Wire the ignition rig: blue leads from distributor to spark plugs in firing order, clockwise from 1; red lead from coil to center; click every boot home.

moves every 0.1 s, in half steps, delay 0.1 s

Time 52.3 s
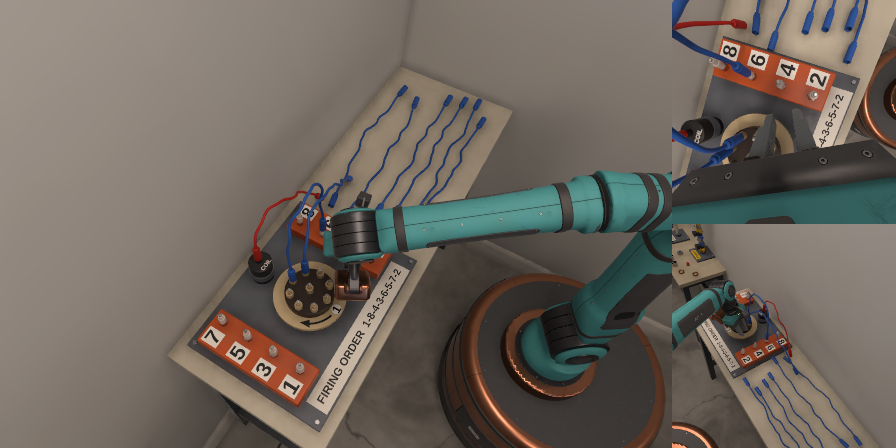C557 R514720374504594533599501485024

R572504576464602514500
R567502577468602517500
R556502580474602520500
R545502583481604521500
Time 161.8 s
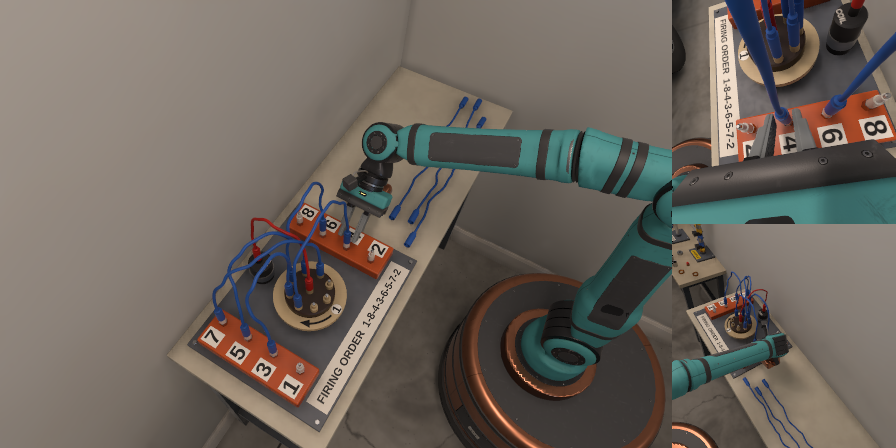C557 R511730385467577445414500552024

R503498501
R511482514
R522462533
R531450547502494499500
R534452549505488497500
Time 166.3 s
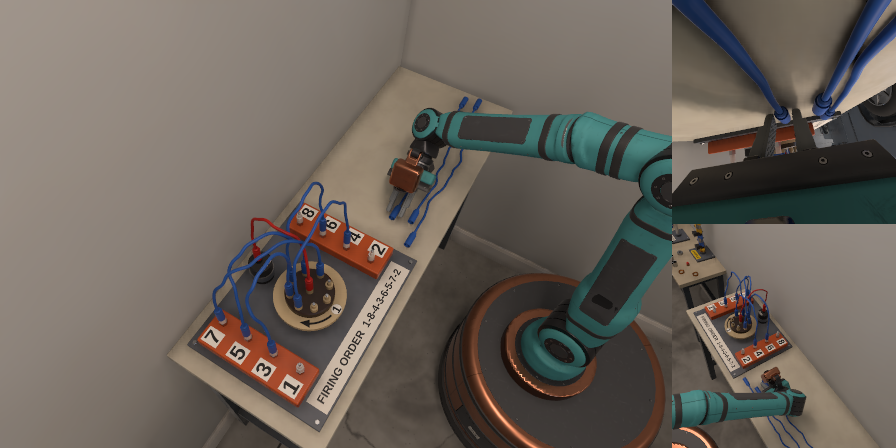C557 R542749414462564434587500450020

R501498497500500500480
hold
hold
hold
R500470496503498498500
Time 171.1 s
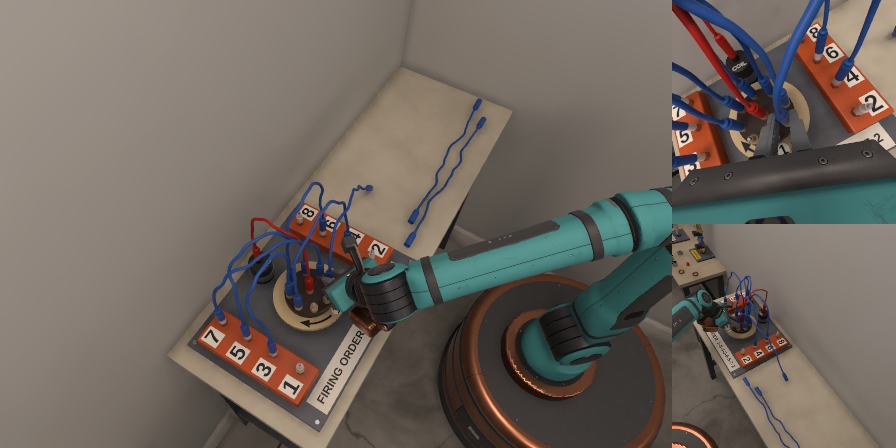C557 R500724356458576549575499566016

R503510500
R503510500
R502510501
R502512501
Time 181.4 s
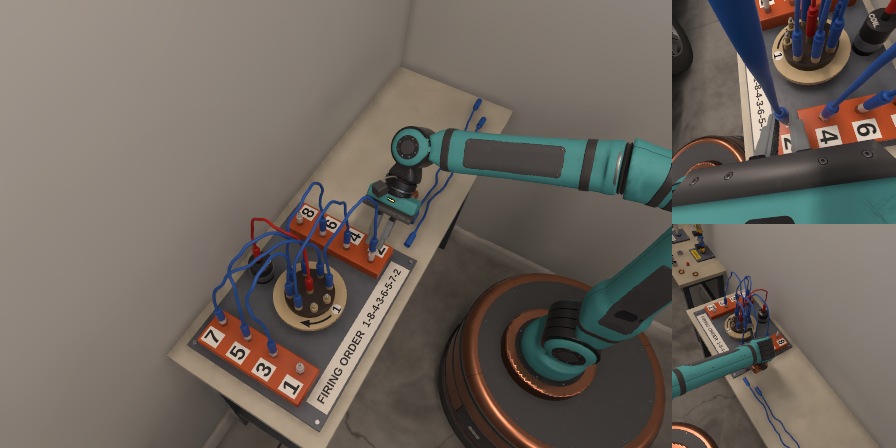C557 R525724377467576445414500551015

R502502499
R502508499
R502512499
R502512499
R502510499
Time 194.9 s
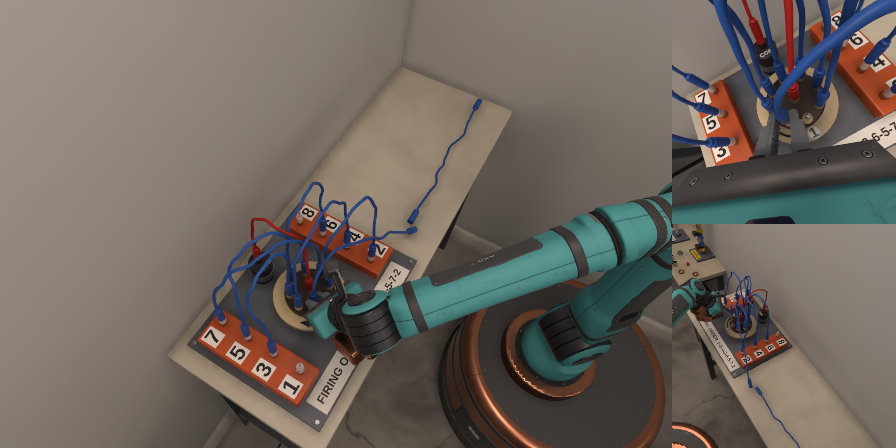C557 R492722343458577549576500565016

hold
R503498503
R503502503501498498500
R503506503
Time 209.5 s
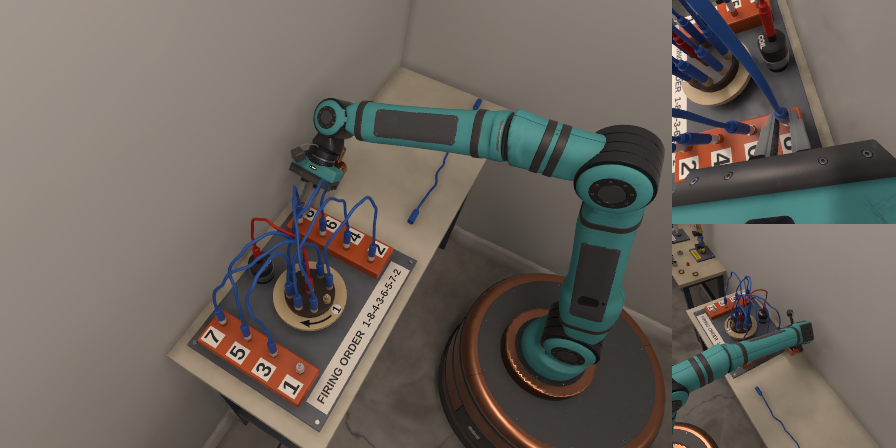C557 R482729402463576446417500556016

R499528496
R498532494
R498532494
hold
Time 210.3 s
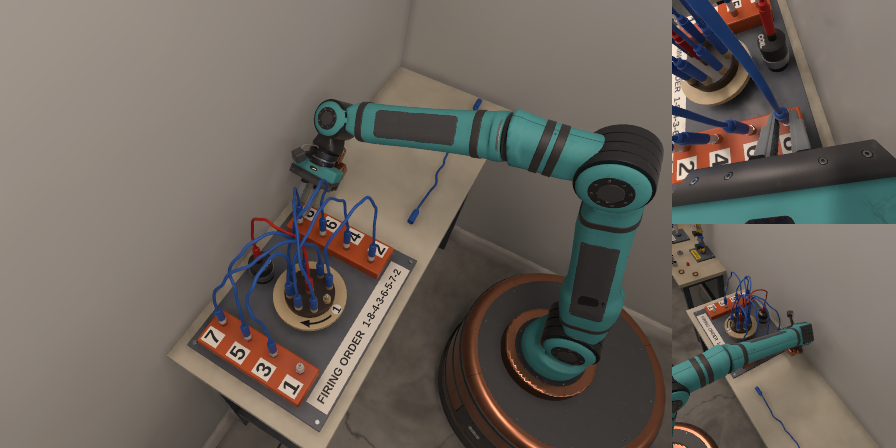C557 R482730402463576446417500556016

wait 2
R501512497503500498500
R498528494
R498532494
R497536495
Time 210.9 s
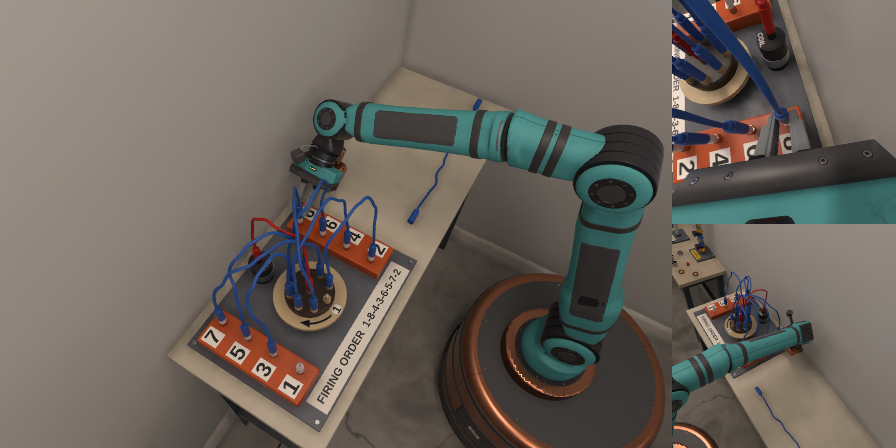C557 R482730402463576447417499556016

hold
hold
hold
R501514497
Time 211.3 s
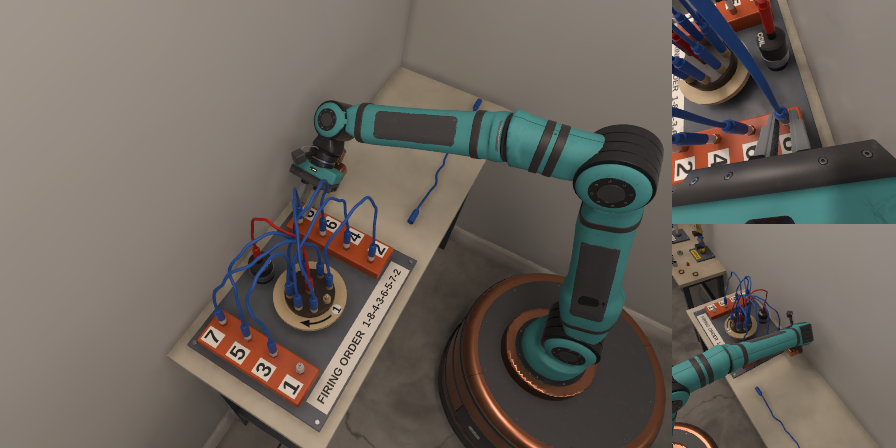C557 R482731402463575446417499556016

R502500499
R502494499
R502492499
R502490499
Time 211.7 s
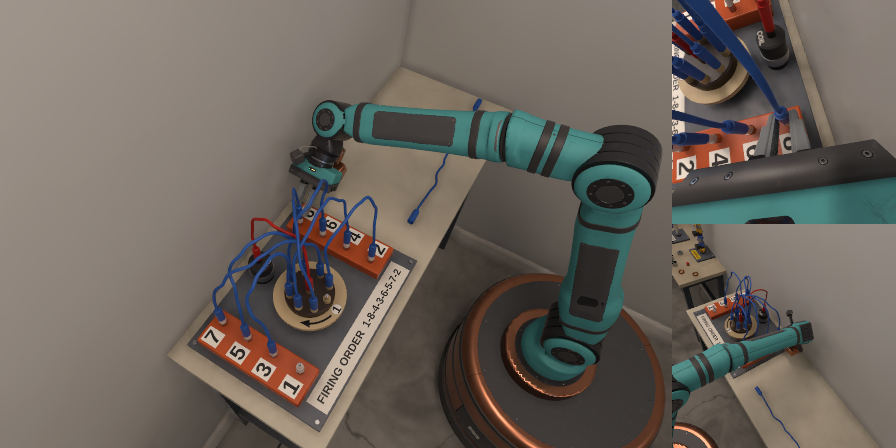C557 R482731402465577447417500556016

hold
hold
R503496498
hold
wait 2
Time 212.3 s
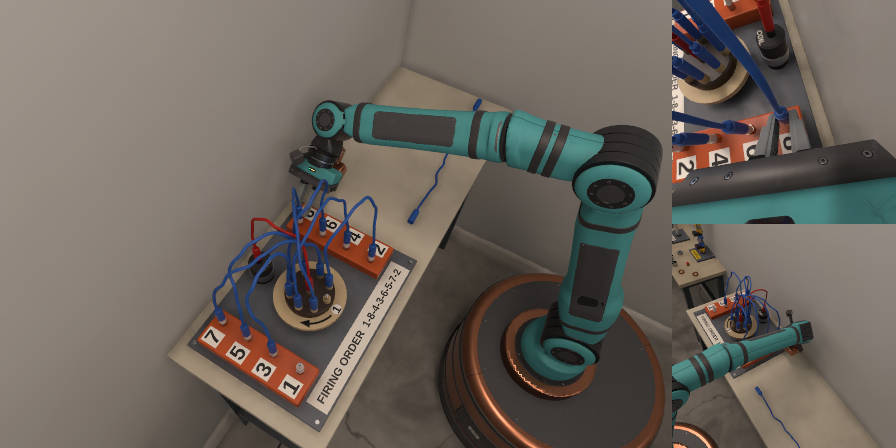C557 R482731402464577447417500556016

R502498499
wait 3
R502498499500500500510
R501498497500500500508
hold
hold
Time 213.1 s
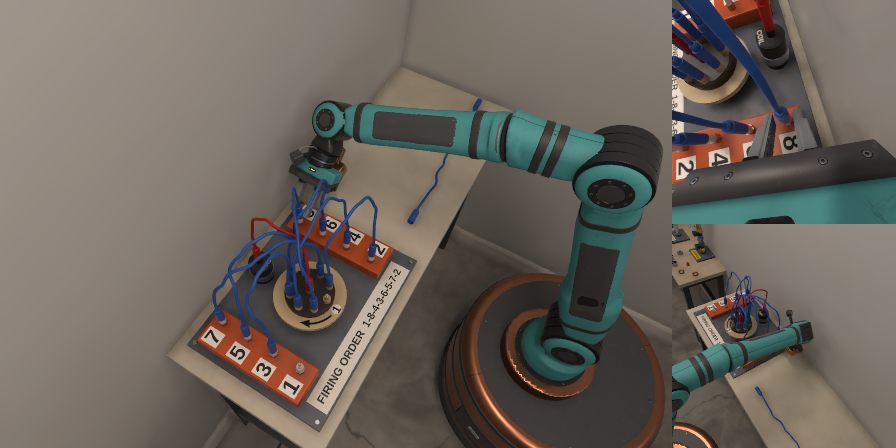C557 R482731402464577447417500556026

R505492504
R515474519
R529456536
R539446544503496498500
R550452541507486496500
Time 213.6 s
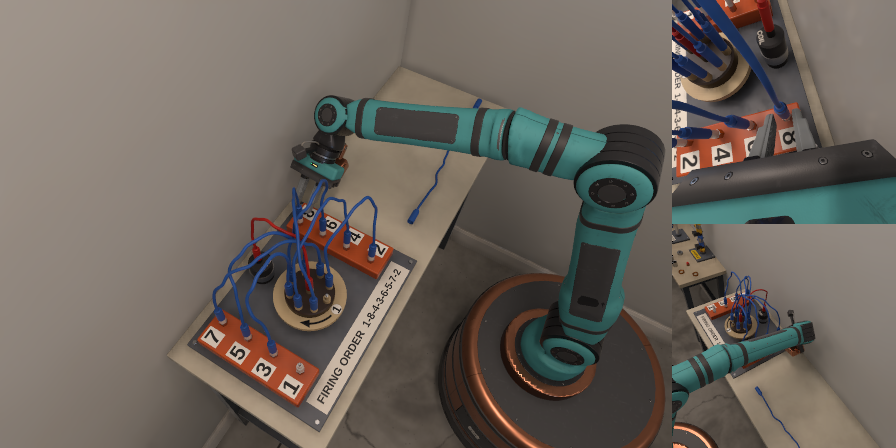C557 R485727406464577447417500556024

R567470528519464489500
R584486513532442487500
R598500498546422483500
R603508489553410487500
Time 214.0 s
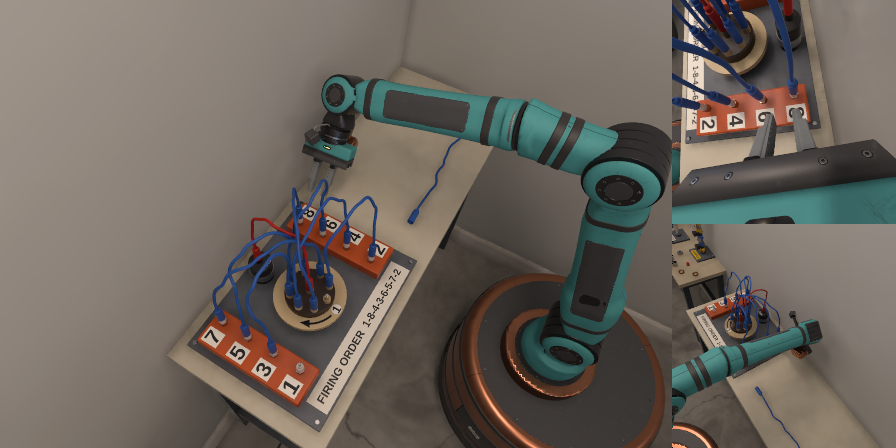C557 R499722411484587453405499530024

R600512486556402493500
R593512489557400501500
R584512493554398509500
R573510498550398517500
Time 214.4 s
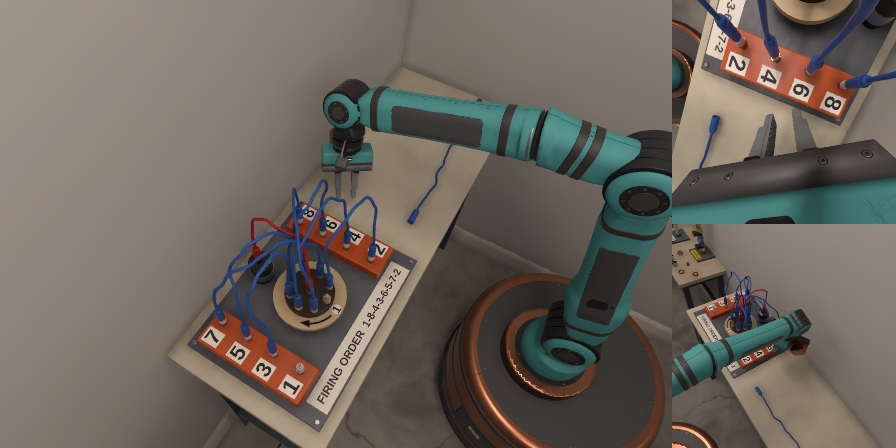C557 R513724409504598479402499478024

R565510501543400524500
R558508504538402527500
R554508503532406532500
R550506503525406535500
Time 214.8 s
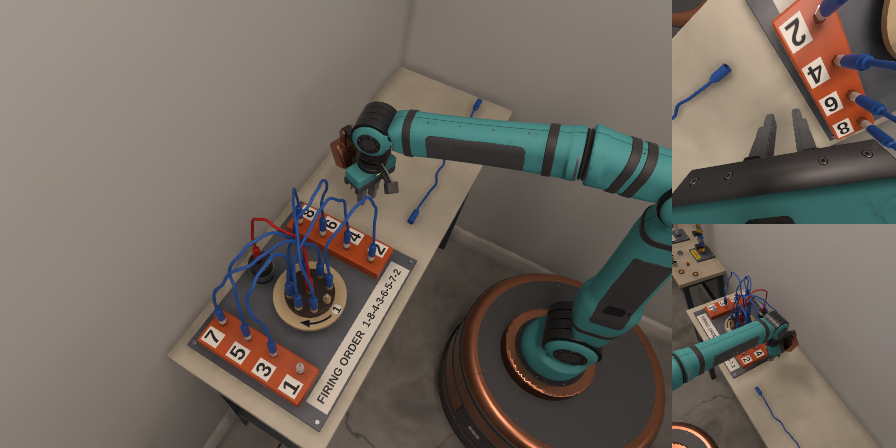C557 R524726410494600504432499426024

R548504503519410536500
R546502503515412538500
R545500503508420536500
R544500503505424534500
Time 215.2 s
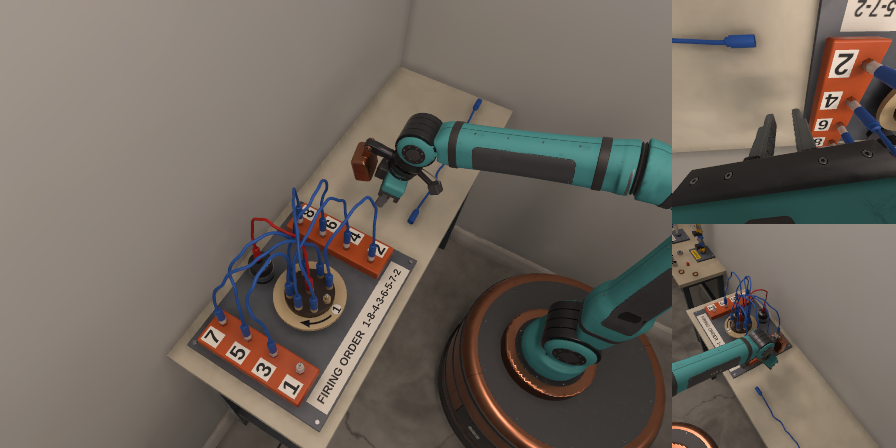C557 R532727410469595506481500402024

R541500503500430532500
R540500501497430532500
R540496499491428531500
R543496500488426530500
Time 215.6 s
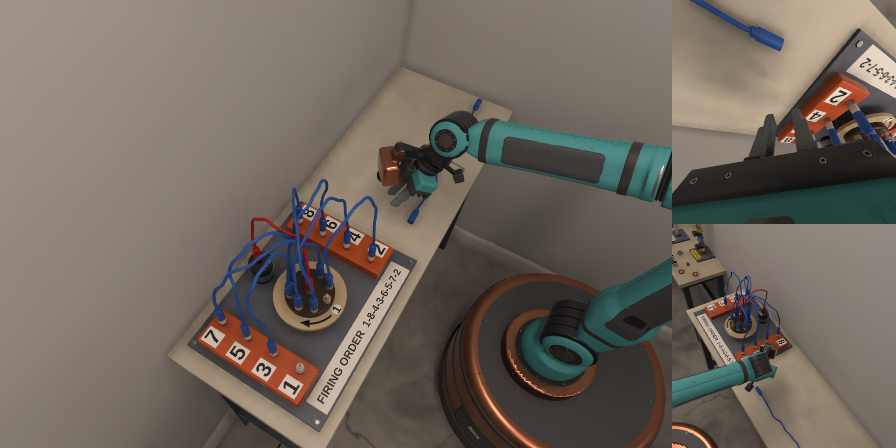C557 R540728411452587488524500403024

R546496501484422531500
R549502502480422531500
R550512501477420528500
R546526502476426522500
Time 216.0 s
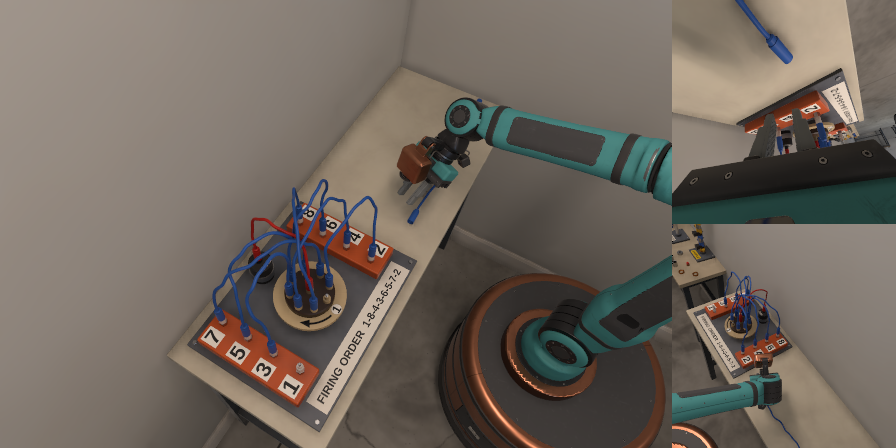C557 R547728411449575458564500424024

R537540502479440516500
R527548501484458509500
R516542499491476504500
R510528496
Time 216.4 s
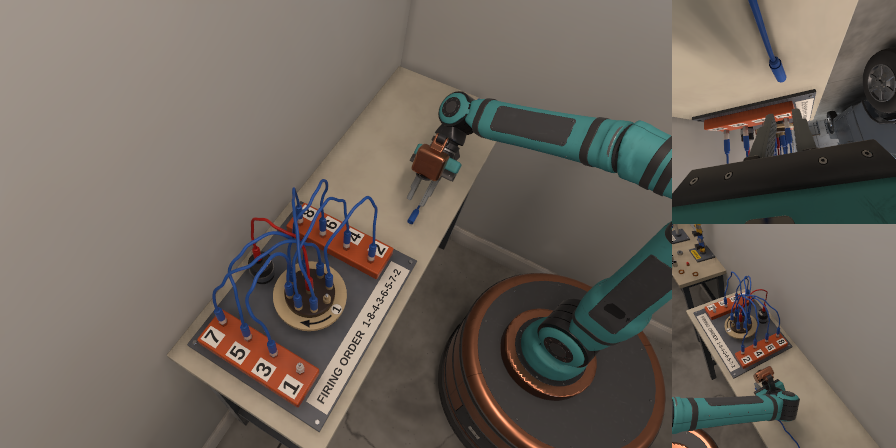C557 R553735412461564434586501449024

R504514495
hold
hold
hold
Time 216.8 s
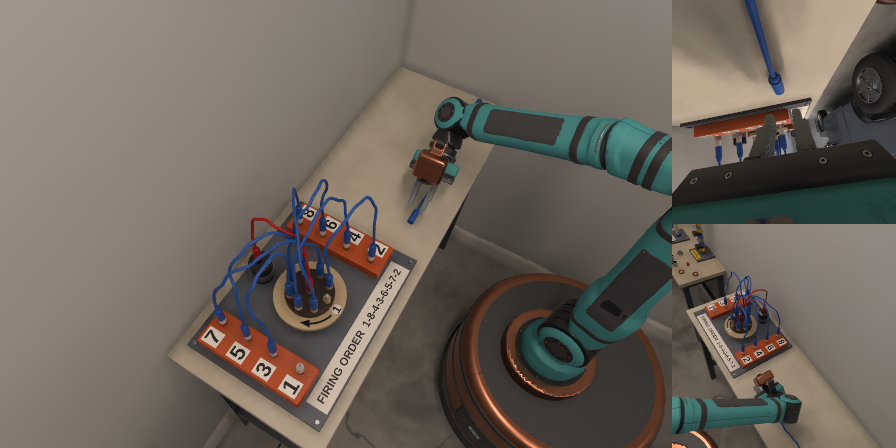C557 R554738412462563432587500451024

R500500500
R499518498502502499500
R499540498503504498500
R498552497
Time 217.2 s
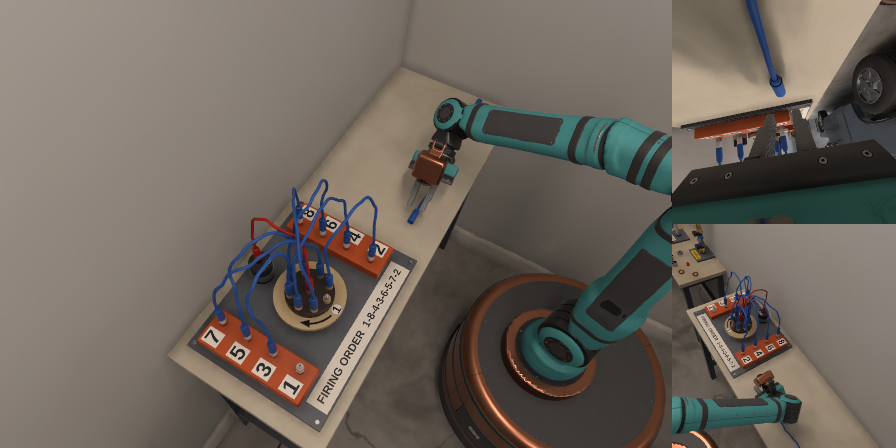C557 R554741412462564433587500451024

R501552497
R501538497
R502524499
R502510499
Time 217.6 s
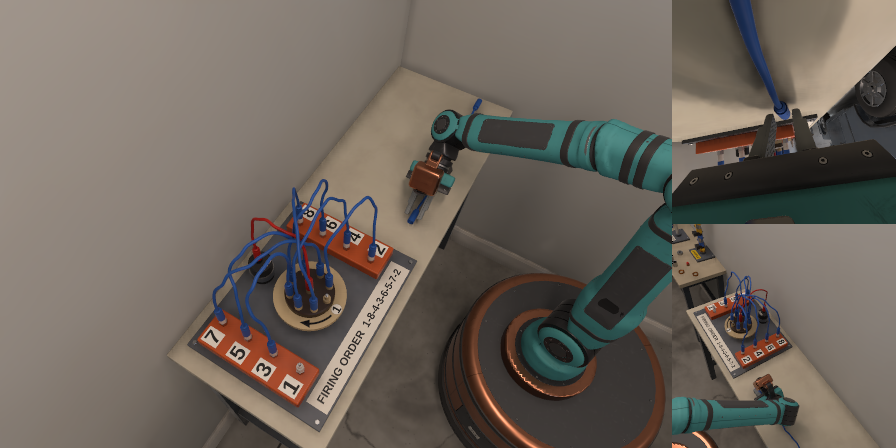C557 R553749412462565434587500450024

R502504499500500500497
hold
R501498497500500500479
hold
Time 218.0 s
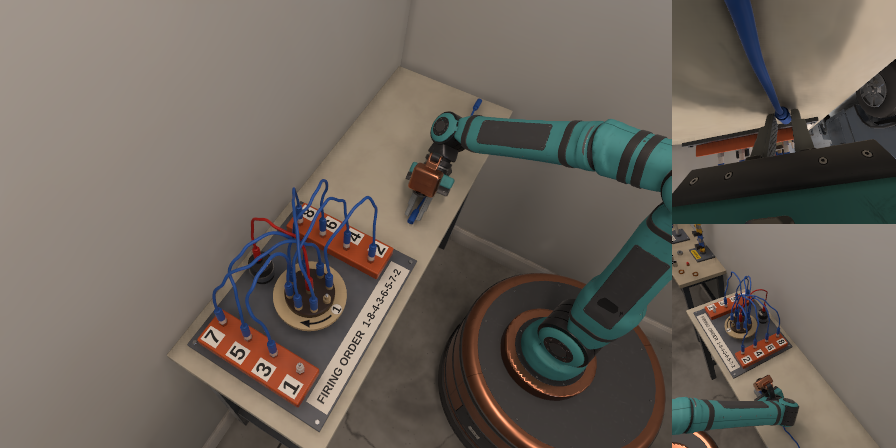C557 R553749412462565434587500450016

hold
hold
R500470493503498498500
R500444484509494495500
R496418461525486488500
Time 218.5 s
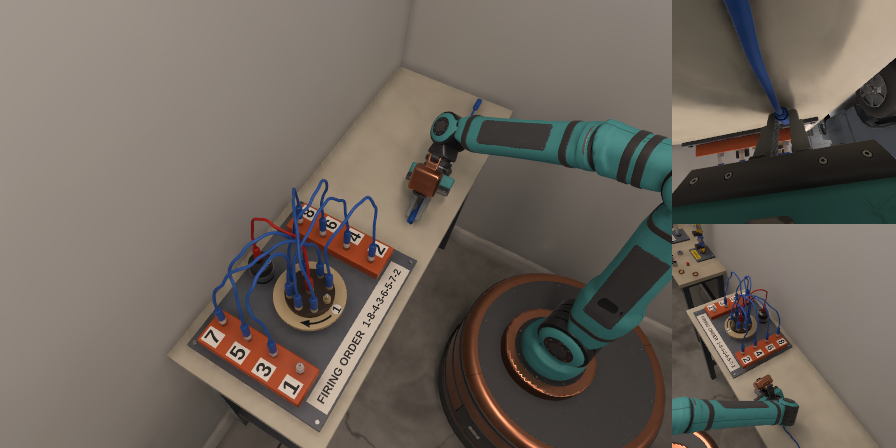C557 R553747411463565434587500450016

R493416438540476482500
R489426420551470477500
R489442417554468478500
R487456419553468482500
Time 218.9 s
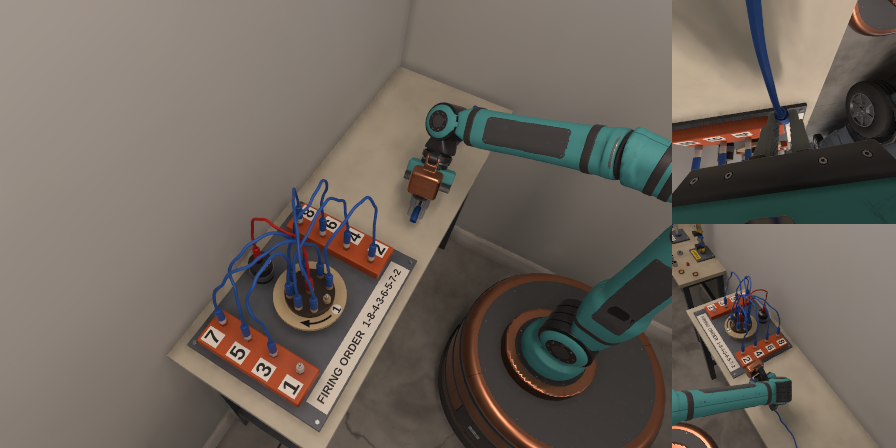C557 R552734401479583448593500463016

R486464422552468485500
R483468426553470490500
R480470429551470491500
R475472432550470494500
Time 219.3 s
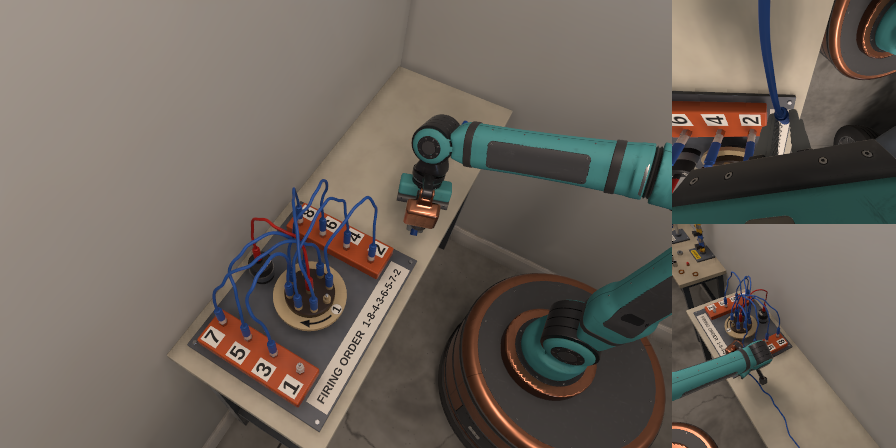C557 R548727386496598479599500484016

R473472432548470496500
R470476431548468498500
R467474430548468501500
R458476427550466503500
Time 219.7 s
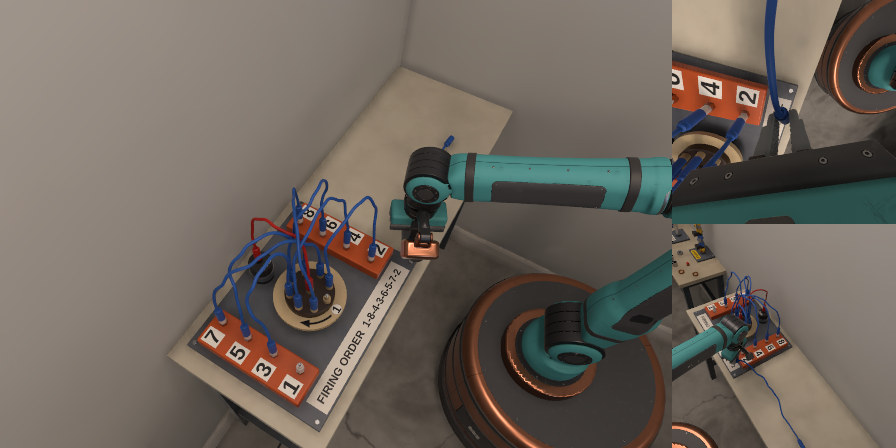C557 R544724375500600505600500500016

R448478424550462506500
R430480418549456510500
R413482411547450513500
R400486403543446517500
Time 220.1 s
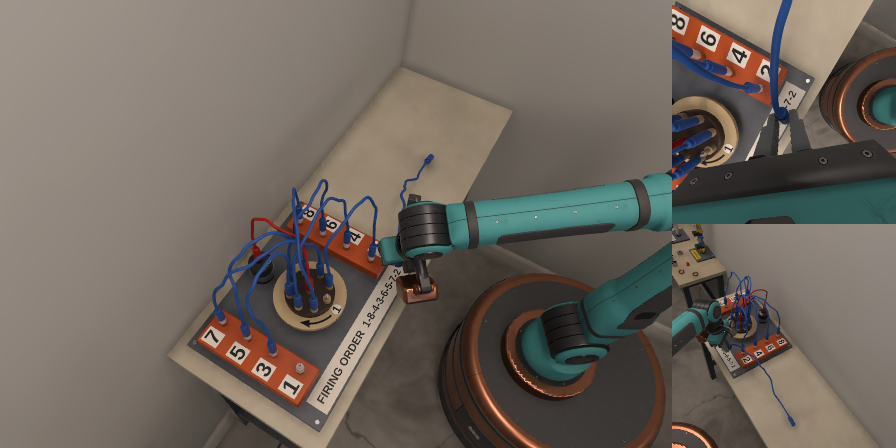C557 R534720362492594534597500524016

R397488397541444518500
R401492400533446519500
R409494413527450518500
R414496456518464513500
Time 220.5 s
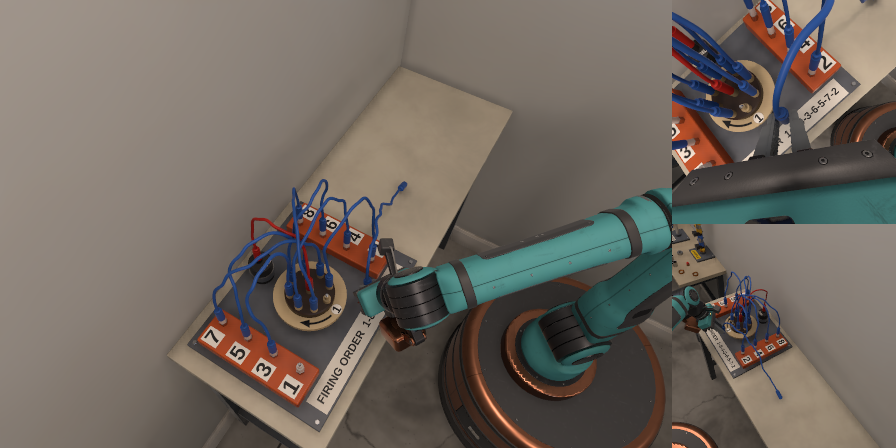C557 R514719343466580549582500557016

R422498504510476510500
R434504539
R449510549
R469514539
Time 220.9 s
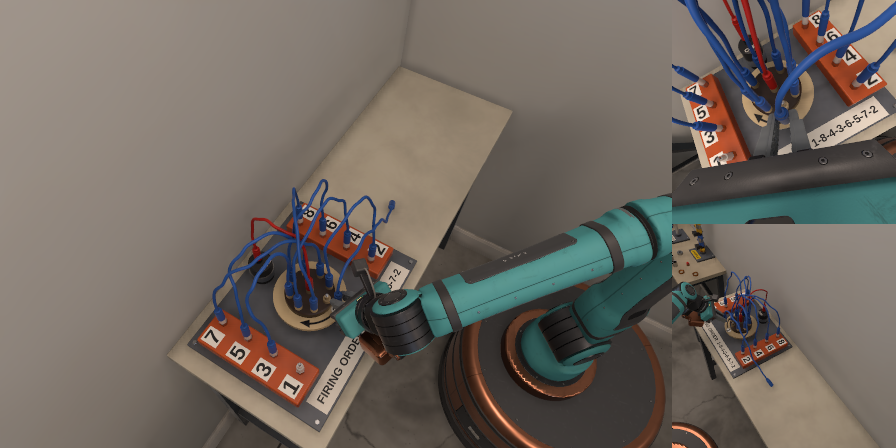C557 R502719344458577549576500565016

R485516524
R496510510
hold
hold
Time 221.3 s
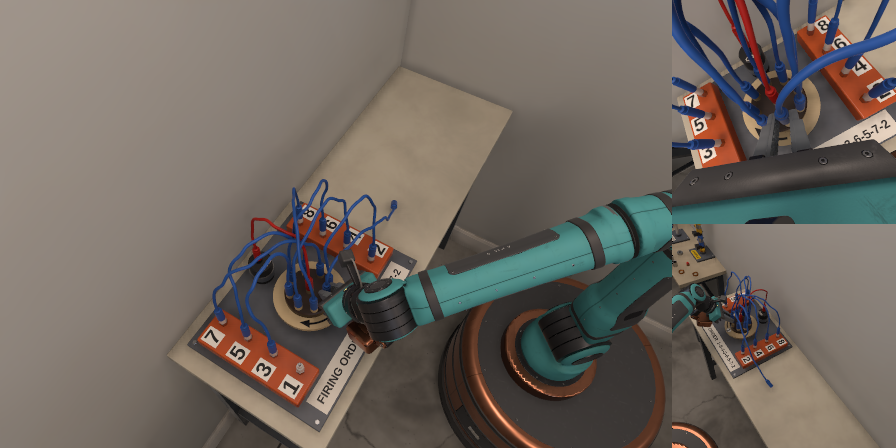C557 R499722348458577549576500565016

hold
hold
hold
R503498503
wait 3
R502498501
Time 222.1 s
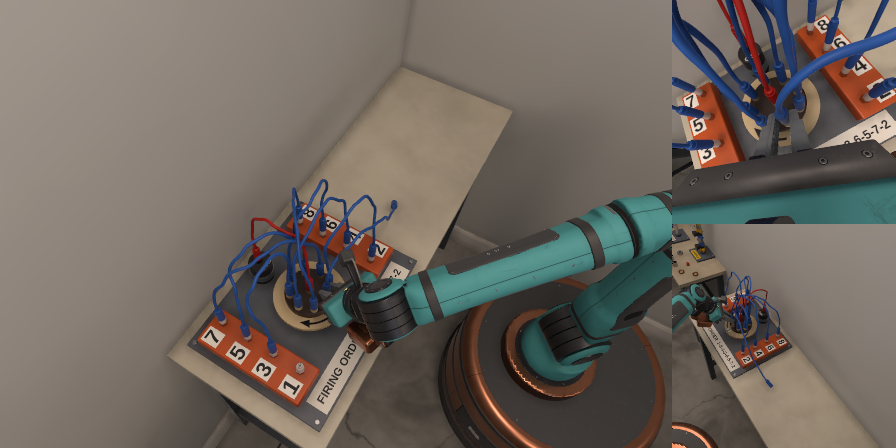C557 R499722348458577549576500565016

R502502501
R502506501
R502510501
R502512501
R502512501
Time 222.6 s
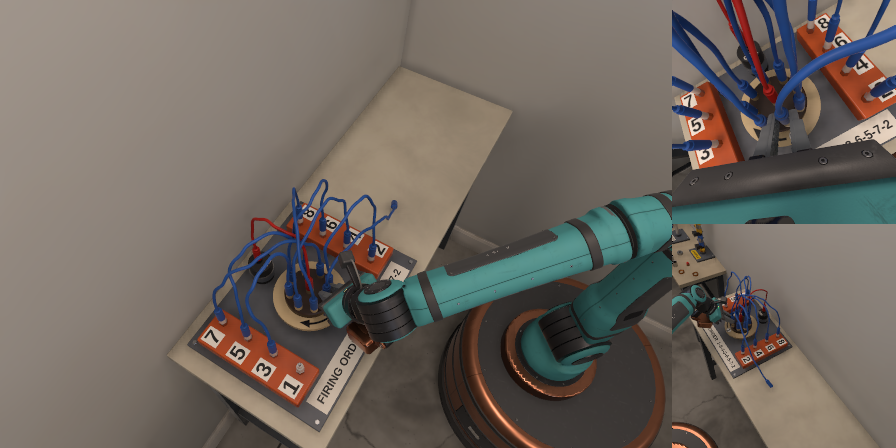C557 R499724348458577549576500565016

R503512503
R503510503
R502512501
R502512501
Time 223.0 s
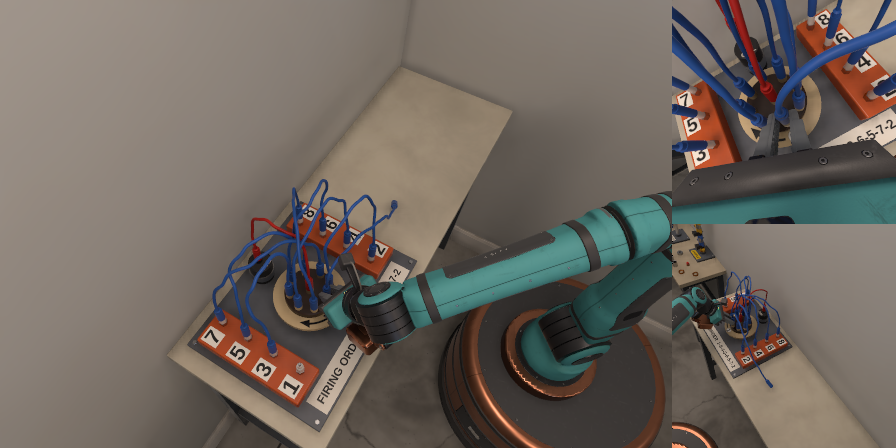C557 R499726348458577549576500565016

R500516503
R500516503
R500520503
R499522504
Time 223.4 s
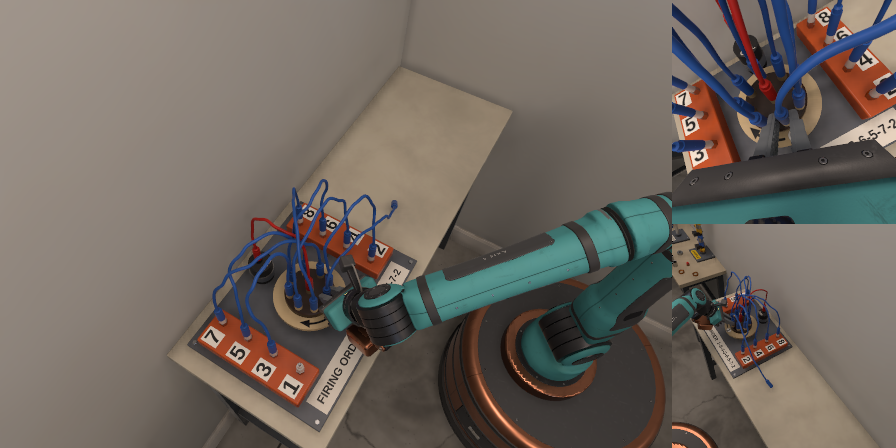C557 R499727348457576549576501565016

R499526504
R498528506
R498532506
R498528506
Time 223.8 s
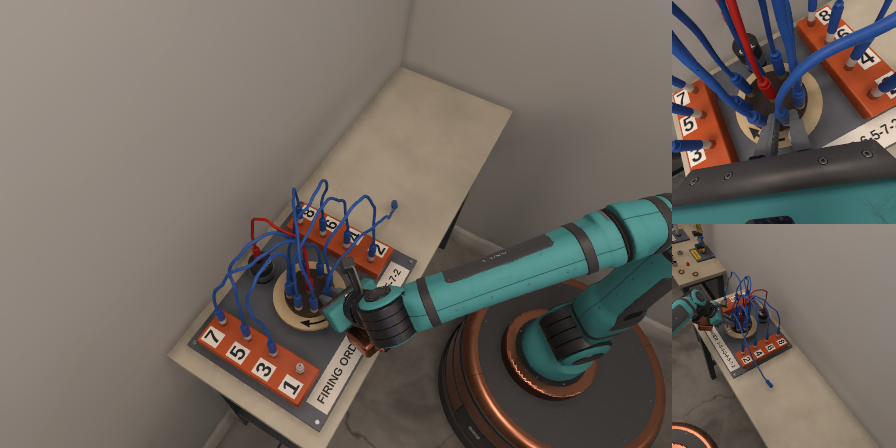C557 R499728348457575549576501565016

hold
R498528506498500496500
hold
hold
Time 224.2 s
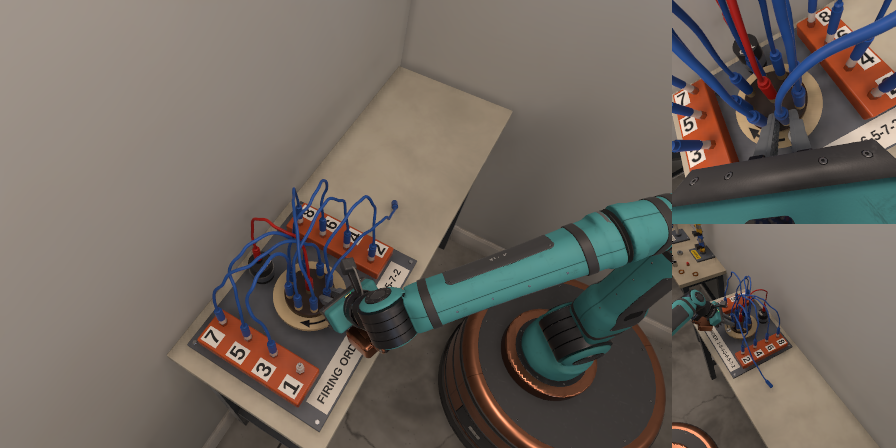C557 R499728348456575550576500565016

R498524506
R499512504
R502500501
R502494501
R502492501
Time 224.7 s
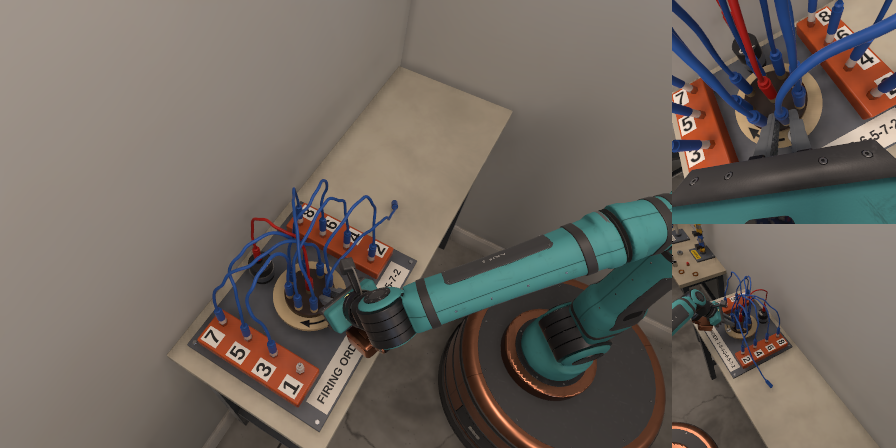C557 R499728348458576549576500565016

hold
hold
R504496501
hold
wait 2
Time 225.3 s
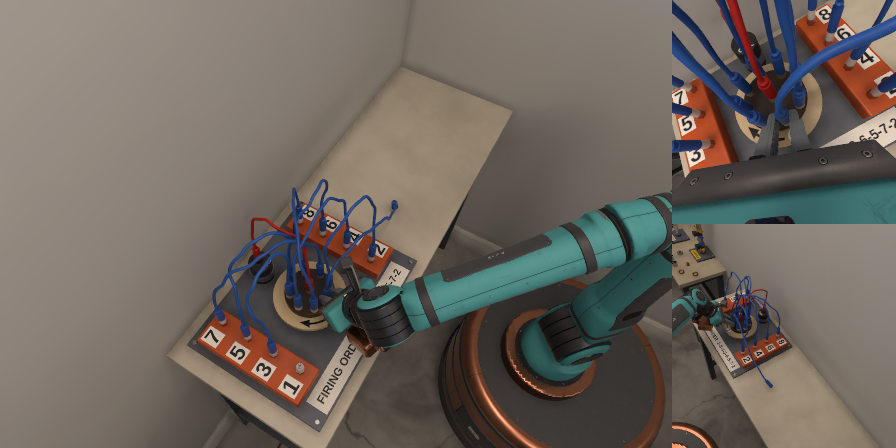C557 R499728348458576549576500565016

R502498501
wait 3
R502498501500500500510
R502498501500500500508
hold
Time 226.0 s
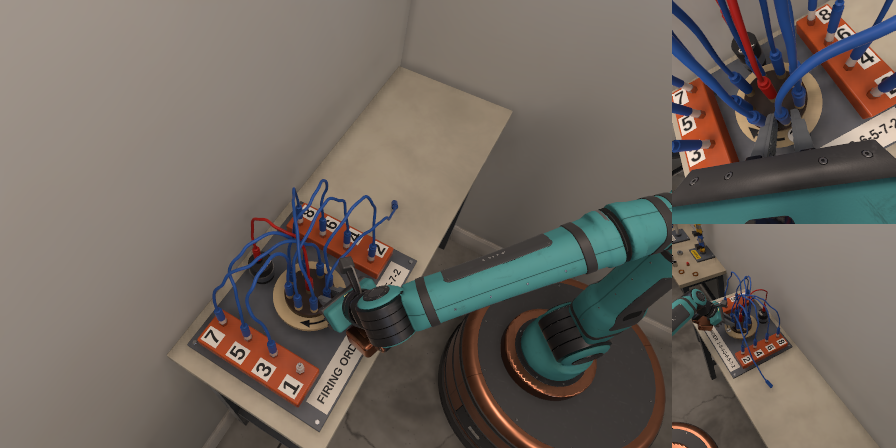C557 R499728348458576549576500565024

hold
R505492497
R519474482
R533456468
R544446461498504499500
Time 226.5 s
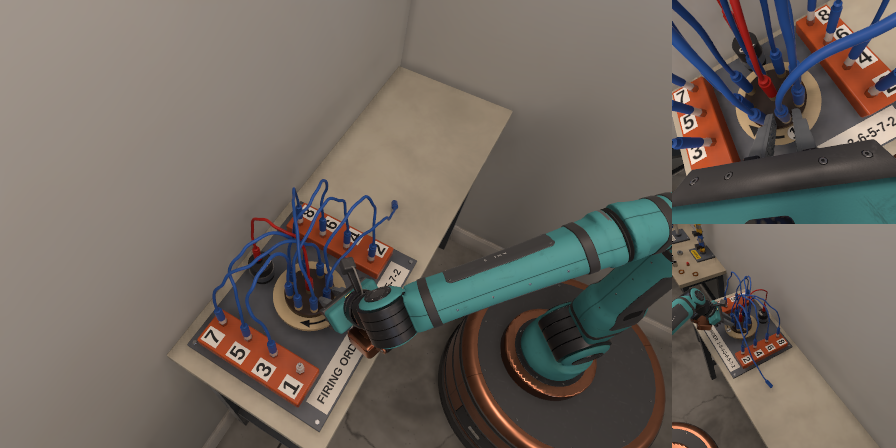C557 R501725345458576549576500565024

R555452471494516495500
R567470492484540488500
R583484519471564484500
R594496541460584483500
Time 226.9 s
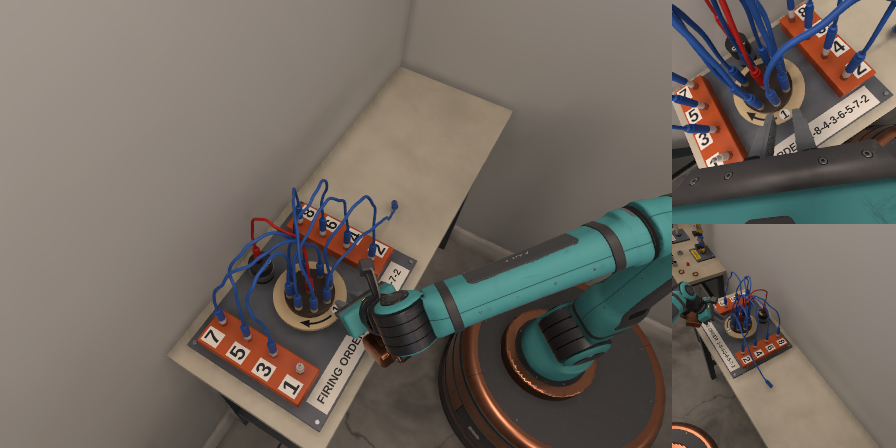C557 R514719343475584549590501544024

R600502555455596486500
R600506561452602491500
R600506562449604497500
R597506563449604505500
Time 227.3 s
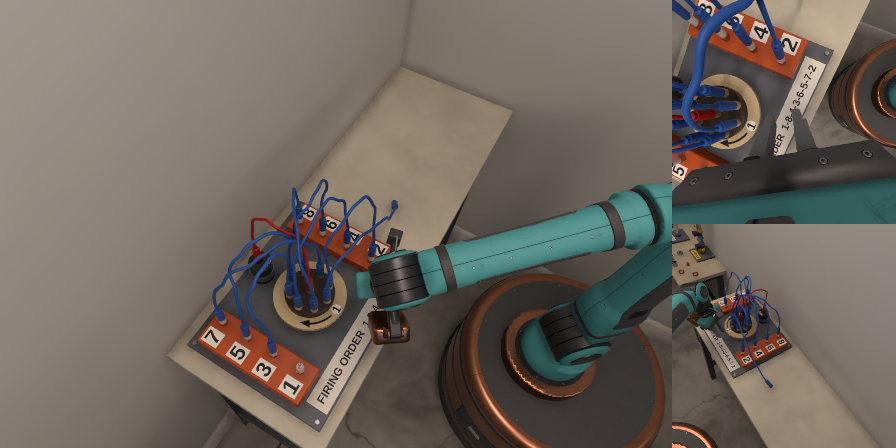C557 R529720352501595531600501493024

R594504562453602513500
R590502563457602520500
R584502565464602523500
R574504570471604526500
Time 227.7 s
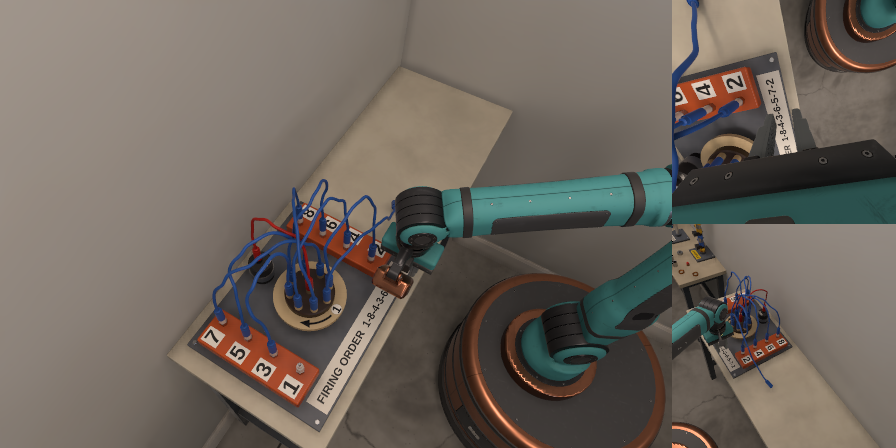C557 R545721363501600503577501436024

R561506576479608528500
R547508583488610526500
R532508590494612522500
R516512597500614517500
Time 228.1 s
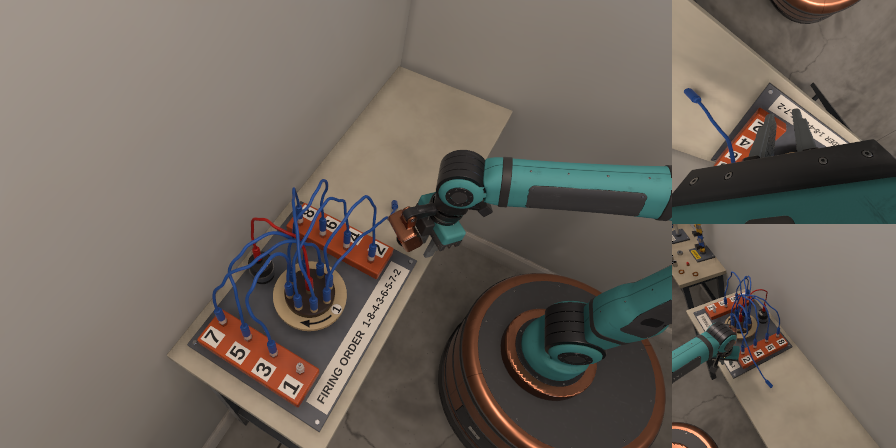C557 R554722377485599496520499402024

R501514600502614511500
R493514604504614508500
R487512607505614503500
R485510608505614503500
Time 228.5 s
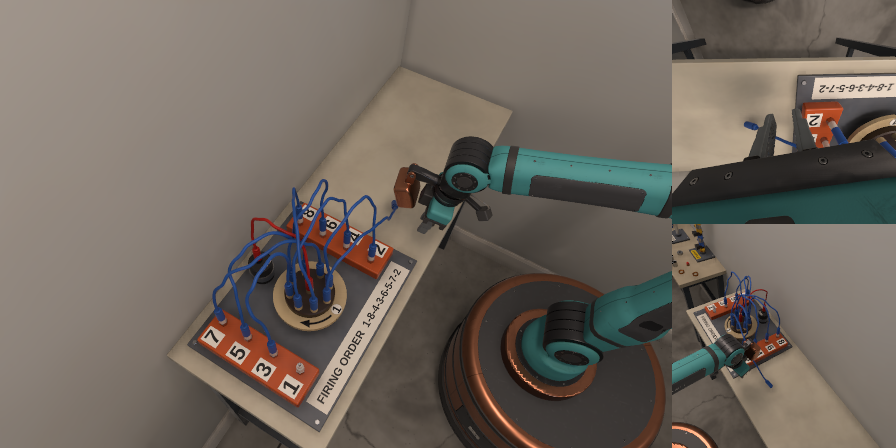C557 R553725395481598509453499412024

R482508610504614500500
R476506608502614499500
R472508609500612497500
R468516600498608496500
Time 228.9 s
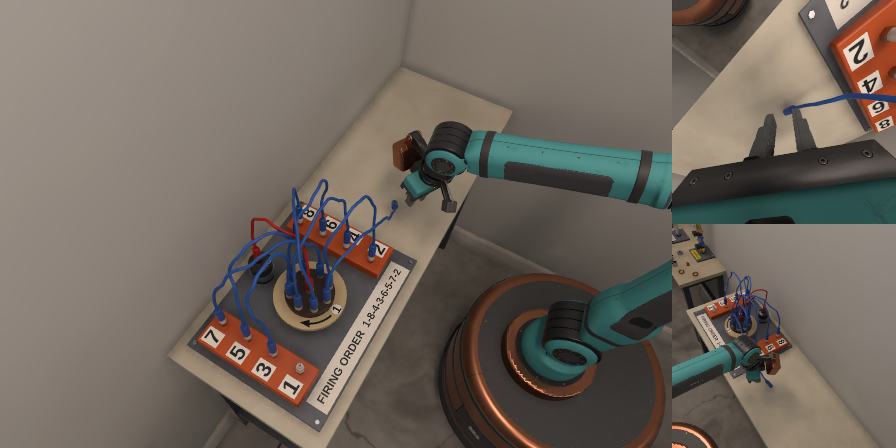C557 R549727414491598518407499463024

R469528587499600497500
R475542556498578498500
R482548527500552498500
R490542505500526500500
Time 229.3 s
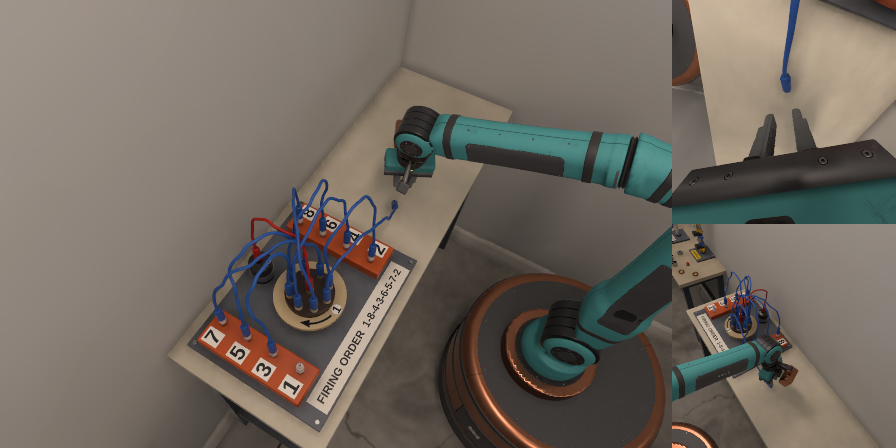C557 R545733426502598518401500513024

R495528495
R499514494
hold
hold
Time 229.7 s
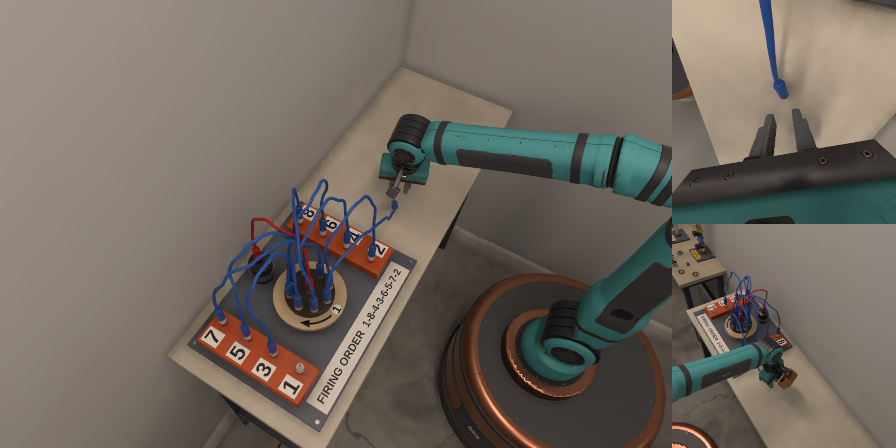C557 R544737425503598518402500517024

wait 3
R500498498
R499498496
hold
hold
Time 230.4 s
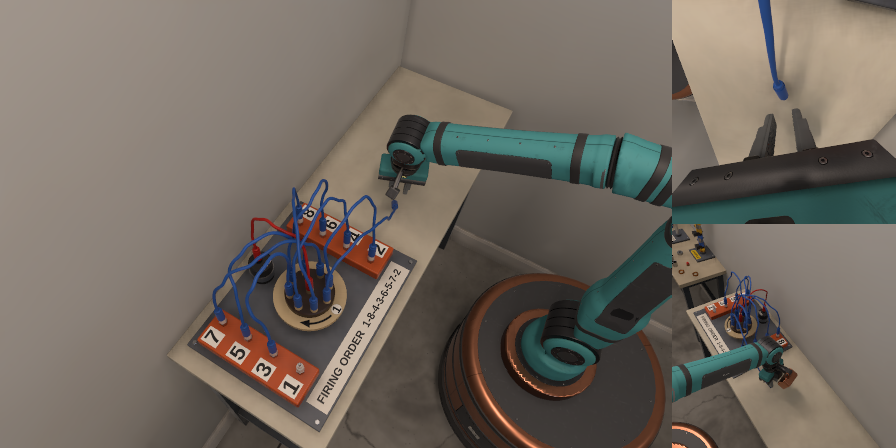C557 R544737425503598518401500517024

hold
R499516494502496500500
R494536489502494500500
R493548483
R495546481
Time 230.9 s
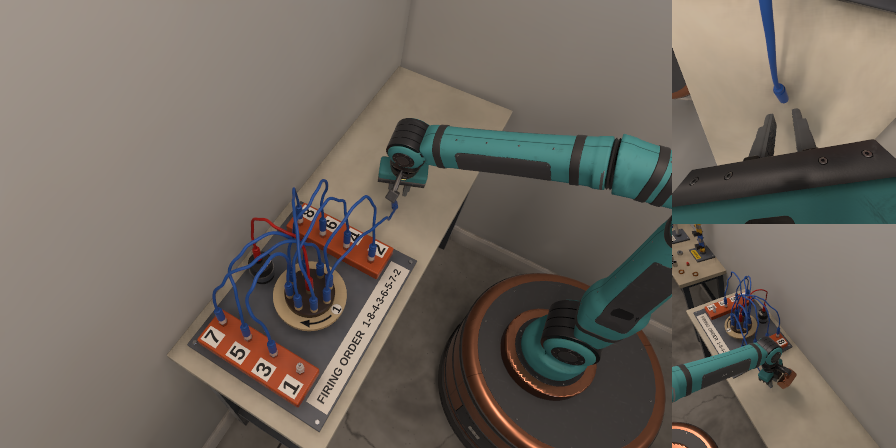C557 R543741424503598519401500515024

R500532484500498500500
R500520488
R501508494
R501504496500500500496
